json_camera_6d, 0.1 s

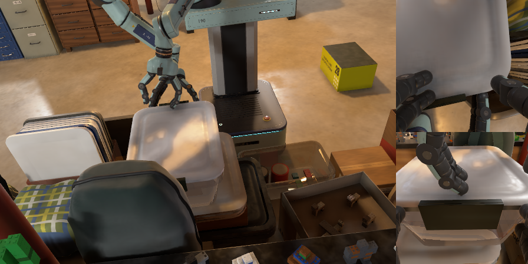R -98 -121 1342, 10 87 -48, -98 16 10, 152, tips 0 -92 176, 15 91 178, -15 90 178. L -147 -121 1272, -13 87 47, -99 -10 -8, 80, tips 0 52 177, 15 -50 178, -15 -50 178. Camera 1456, -11 -77 -63
{"right": {"position": [-0.098, -0.121, 1.342], "rotation": [-0.164, -0.466, -0.869, -0.982, 0.163, 0.097], "gripper": 0.152, "thumb": [0.000, -0.092, 0.176], "index": [0.015, 0.091, 0.178], "middle": [-0.015, 0.090, 0.178]}, "left": {"position": [-0.147, -0.121, 1.272], "rotation": [0.017, 0.478, -0.878, -0.992, -0.105, -0.076], "gripper": 0.080, "thumb": [0.000, 0.052, 0.177], "index": [0.015, -0.050, 0.178], "middle": [-0.015, -0.050, 0.178]}}

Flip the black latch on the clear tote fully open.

{"right": {"position": [-0.099, -0.120, 1.342], "rotation": [-0.164, -0.466, -0.869, -0.982, 0.164, 0.097], "gripper": 0.152, "thumb": [0.000, -0.091, 0.177], "index": [0.015, 0.090, 0.178], "middle": [-0.015, 0.090, 0.178]}, "left": {"position": [-0.146, -0.123, 1.280], "rotation": [0.016, 0.479, -0.878, -0.991, -0.108, -0.077], "gripper": 0.079, "thumb": [0.000, 0.052, 0.177], "index": [0.015, -0.050, 0.178], "middle": [-0.015, -0.050, 0.177]}}
